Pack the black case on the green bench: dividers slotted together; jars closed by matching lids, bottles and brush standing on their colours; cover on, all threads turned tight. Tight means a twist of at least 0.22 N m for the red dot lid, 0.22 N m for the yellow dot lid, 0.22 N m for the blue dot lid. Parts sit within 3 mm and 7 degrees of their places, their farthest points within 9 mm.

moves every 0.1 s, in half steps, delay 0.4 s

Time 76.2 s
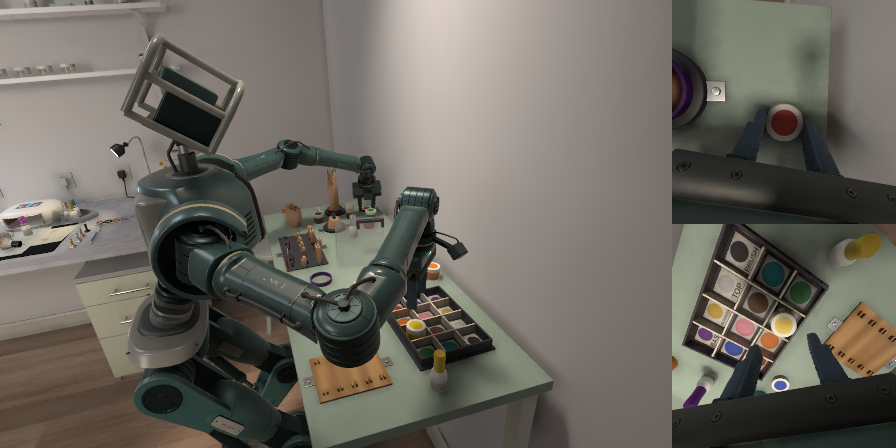C524 R537620416500600500451500413053e500584353 L526646612499594535600499505041e458573571

L499458404498464502500
L499476396498462502500
L500490392500460502500e524480476
L497498394500462500500e528480474
L496500408502466500500e526488476
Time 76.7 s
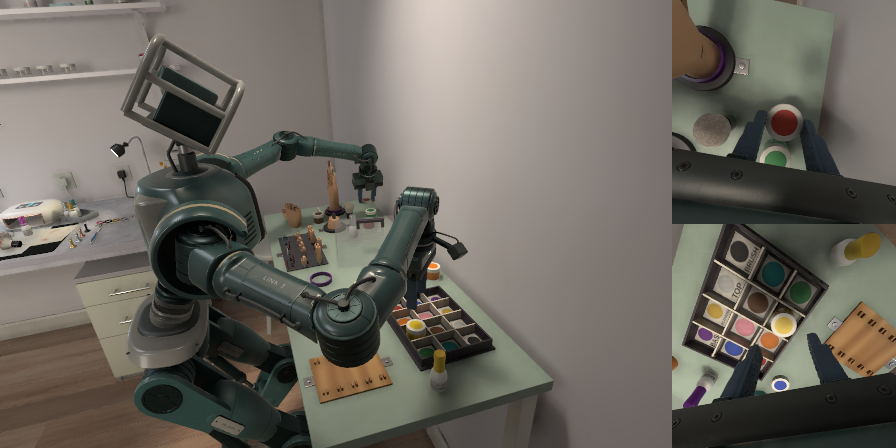C524 R537620416500600500451500413053e500584353 L526632598493594533597499523040e457564570

L497500426502472500500
L499500458
L501500484
L500502498498498500500
hold
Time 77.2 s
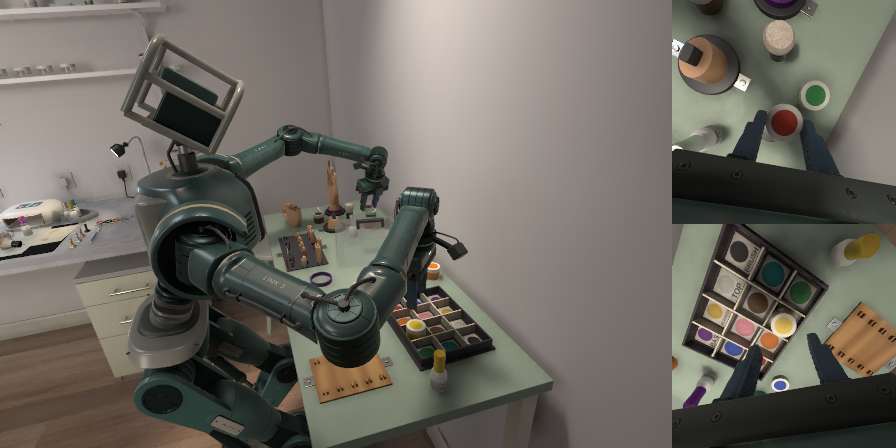C524 R537620416500600500451500413053e500584353 L525630573482594530585499552040e463561564

L500500502
L500502502
L500518502
L502536504
L502542504
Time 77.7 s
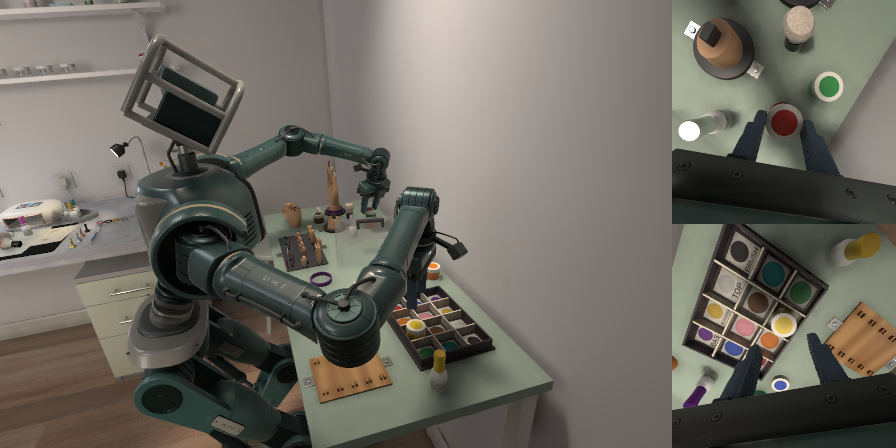C524 R537620416500600500451500413053e500584353 L525631570482594529584500554040e464561564

L500536500
L498522498
L500510500
hold
hold
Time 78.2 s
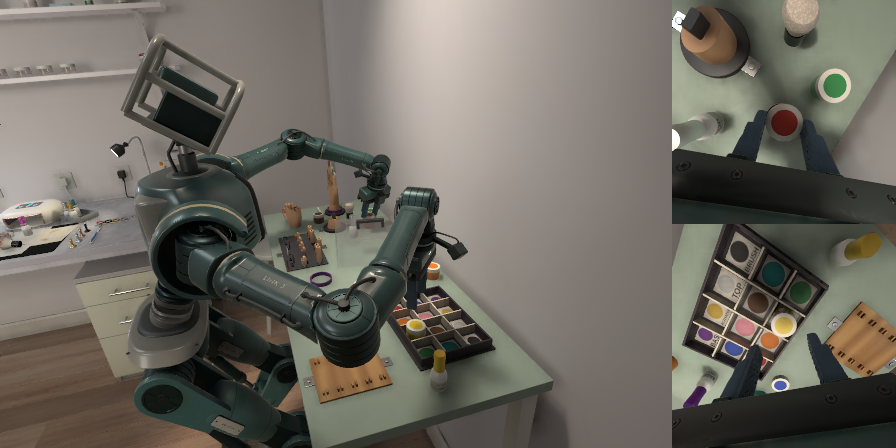C524 R537620416500600500451500413053e500584353 L525638571481594529584500555040e465565564

L500502500500500502514
L500502500498500500500
L500502500490500493500
L500500502481500487500
L500500502473500482500
L502502500467500480500
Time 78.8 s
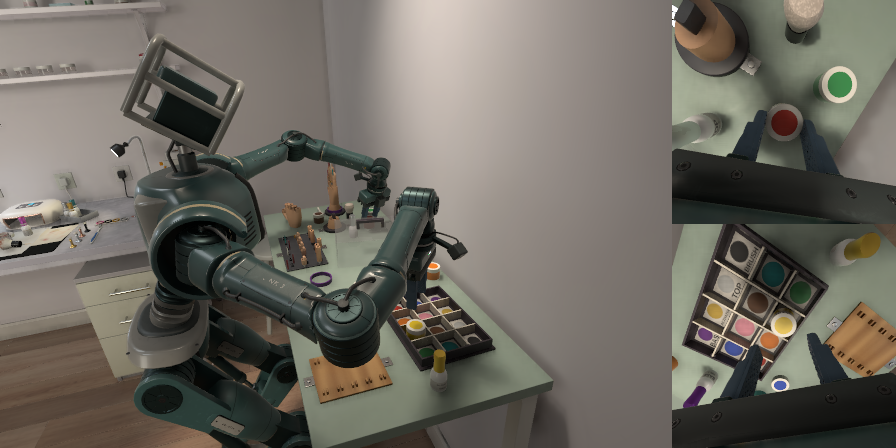C524 R537620416500600500451500413053e500584353 L525639571481594529584500555049e465565564

L502502500469500480500
L500502500475500484500
L500500500487500491500
hold
hold
